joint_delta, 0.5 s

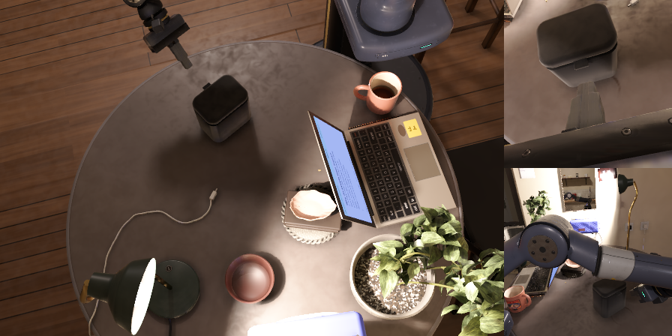R joints 99 71 31 37 105 -125, 104 -579 168, 64 32 -70, 45 -89 0, 0. Torso joints 464. Camera 942 -511 1450, -36 2 -93, 24 97 -7

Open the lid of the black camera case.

R488492563498449476500
